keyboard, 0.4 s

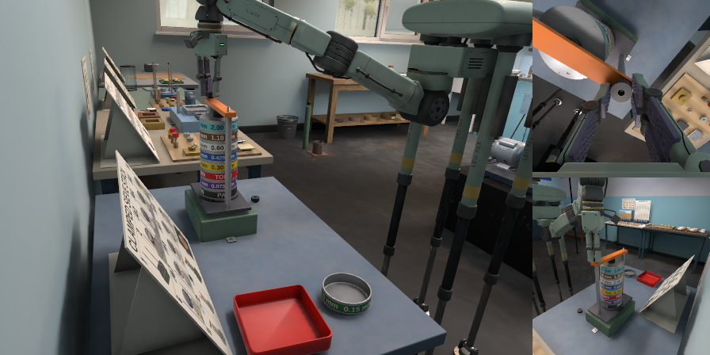R -149 156 1053, 1 100 0, -82 0 57, 26. Base. Camera 525, 2 37 93, 100 -5 0

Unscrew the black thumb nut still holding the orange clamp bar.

> f1 q48 x4
